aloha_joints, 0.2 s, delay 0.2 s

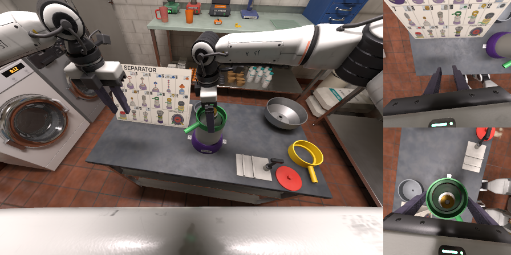R joints 99 15 -104 83 -83 89 -18, 482 -82 189, -2 -17 -99, -100 9 0, 122. L joints 94 51 -85 101 -87 97 -132, 468 256 249, 1 0 -100, -3 -100 0, 35. Torso joints 350. Base. Camera 143 0 588, 58 0 -81, 0 -100 0
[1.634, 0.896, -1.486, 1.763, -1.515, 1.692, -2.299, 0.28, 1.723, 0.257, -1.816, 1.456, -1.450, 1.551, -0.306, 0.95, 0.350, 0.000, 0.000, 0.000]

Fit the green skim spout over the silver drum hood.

[1.634, 0.895, -1.486, 1.763, -1.515, 1.692, -2.299, 0.28, 1.719, 0.257, -1.817, 1.451, -1.450, 1.549, -0.310, 1.00, 0.350, 0.000, 0.000, 0.000]
